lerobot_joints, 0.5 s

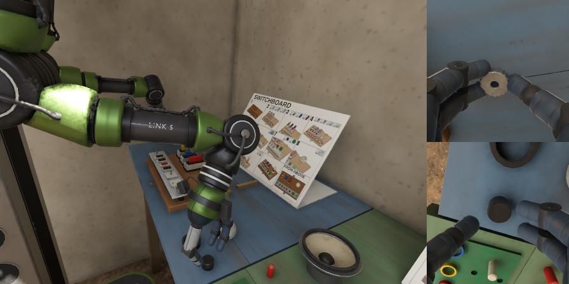R joints 17 -20 100 -25 -112 -40, 244 -316 865, 0 0 -100, 94 34 0, 34, tips 0 -26 146, 12 25 146, -12 25 146. L joints 5 -20 104 -38 -69 -106, 346 305 884, 0 -1 -100, 35 94 -1, 14, tips 0 16 144, 12 -15 146, -12 -16 146. Torso joints 806. Base. Camera 73 -599 1226, 49 79 -36, 85 -52 3
{"right_j1.pos": 17.0, "right_j2.pos": -19.6, "right_j3.pos": 100.1, "right_j4.pos": -24.8, "right_j5.pos": -112.3, "right_j6.pos": -39.7, "right_grip.pos": 27, "right_thumb_x.pos": 0.0, "right_thumb_y.pos": -26.0, "right_thumb_z.pos": 145.5, "right_index_x.pos": 11.5, "right_index_y.pos": 25.0, "right_index_z.pos": 146.3, "right_middle_x.pos": -11.5, "right_middle_y.pos": 25.2, "right_middle_z.pos": 146.4, "left_j1.pos": 5.1, "left_j2.pos": -20.2, "left_j3.pos": 104.0, "left_j4.pos": -37.6, "left_j5.pos": -68.9, "left_j6.pos": -106.4, "left_grip.pos": 11, "left_thumb_x.pos": 0.0, "left_thumb_y.pos": 15.6, "left_thumb_z.pos": 144.0, "left_index_x.pos": 11.5, "left_index_y.pos": -15.1, "left_index_z.pos": 146.0, "left_middle_x.pos": -11.5, "left_middle_y.pos": -15.9, "left_middle_z.pos": 146.4, "t1.pos": 806.1, "forward.pos": 0.0, "left.pos": 0.0, "turn_left.pos": 0.0}

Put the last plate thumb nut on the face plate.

{"right_j1.pos": 17.1, "right_j2.pos": -19.6, "right_j3.pos": 100.1, "right_j4.pos": -24.8, "right_j5.pos": -112.3, "right_j6.pos": -39.7, "right_grip.pos": 27, "right_thumb_x.pos": 0.0, "right_thumb_y.pos": -25.3, "right_thumb_z.pos": 145.6, "right_index_x.pos": 11.5, "right_index_y.pos": 24.8, "right_index_z.pos": 146.3, "right_middle_x.pos": -11.5, "right_middle_y.pos": 25.3, "right_middle_z.pos": 146.3, "left_j1.pos": -20.9, "left_j2.pos": -23.3, "left_j3.pos": 111.7, "left_j4.pos": -36.1, "left_j5.pos": -94.4, "left_j6.pos": -80.5, "left_grip.pos": 0, "left_thumb_x.pos": 0.0, "left_thumb_y.pos": -10.4, "left_thumb_z.pos": 131.1, "left_index_x.pos": 11.5, "left_index_y.pos": 7.0, "left_index_z.pos": 136.0, "left_middle_x.pos": -11.5, "left_middle_y.pos": 9.1, "left_middle_z.pos": 134.9, "t1.pos": 806.1, "forward.pos": 0.0, "left.pos": 0.1, "turn_left.pos": 0.0}
